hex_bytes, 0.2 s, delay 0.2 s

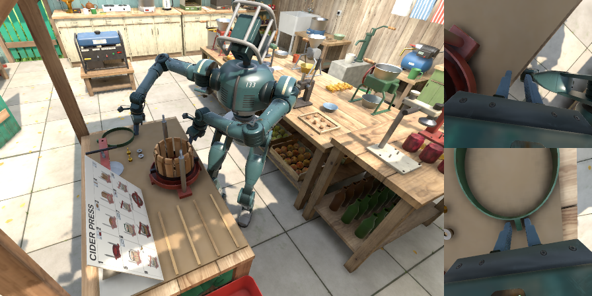R -471 807 1103, -19 98 -8, -43 -1 90, 28. L -125 779 998, -29 93 21, 61 1 80, 28. Base. Camera 846, 3 64 77, 100 -5 0

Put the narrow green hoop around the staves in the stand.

7FE7FE80D800800800BFF800800800800800800BFF800800800
